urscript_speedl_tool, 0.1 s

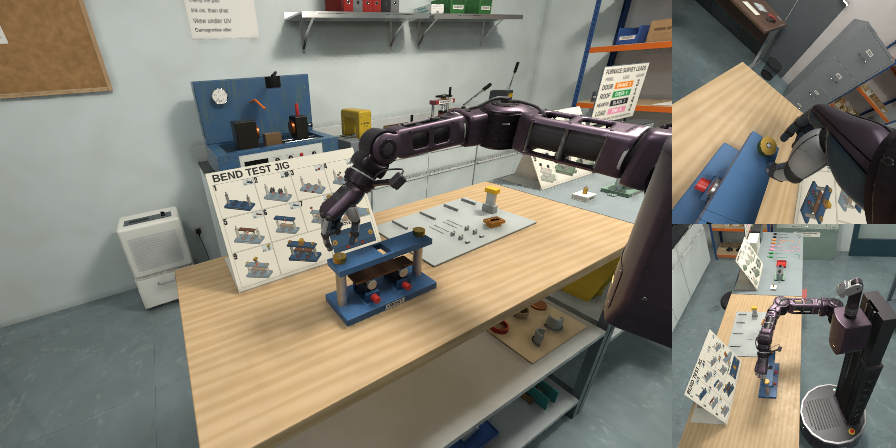R -10 309 564, 0 100 0, -92 1 -39, 22, tips 13 15 104, 13 62 105, 5 37 62, -8 33 55, -18 33 50. Base. Camera 472, -3 43 90, 100 6 0

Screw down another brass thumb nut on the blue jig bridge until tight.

speedl(in_tool([0.014, 0.015, 0.001, 0.00, 0.01, -0.70]), a=5)
rq_move(182)
set_thumb([0.000, 0.000, 0.000])
set_index([0.000, 0.000, 0.000])
set_middle([0.000, 0.000, 0.000])
set_ring([0.000, 0.000, 0.000])
set_little([0.000, 0.000, 0.000])
set_base([0.000, 0.000, 0.00])
